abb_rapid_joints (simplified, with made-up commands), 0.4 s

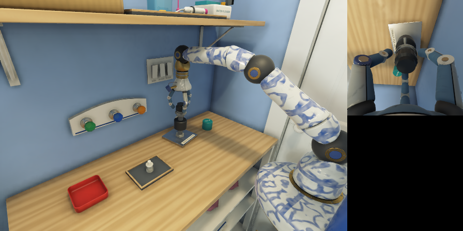R joints -25 46 -9 47 7 87 33, 610 215 184, -1 -1 -100, 97 -25 0, 63, tips 0 -39 147, 35 20 146, -35 20 147. Torso joints 501. Camera -77 687 552, 76 -47 -45, -52 -85 2
MoveAbsJ [-25.4,46.4,-9.4,47.3,6.5,87.2,33.0], v10, fine, tool0;
g_MoveTo 63.3;
Set_thumb [0.0,-39.4,146.6];
Set_index [34.6,19.6,146.4];
Set_middle [-34.5,19.8,146.8];
Set_torso [501.4];

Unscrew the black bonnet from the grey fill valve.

MoveAbsJ [-29.0,47.5,-17.9,46.3,12.4,88.0,80.3], v100, fine, tool0;
g_MoveTo 46.0;
Set_thumb [0.0,-29.1,146.6];
Set_index [26.0,14.5,146.4];
Set_middle [-24.8,14.8,146.8];
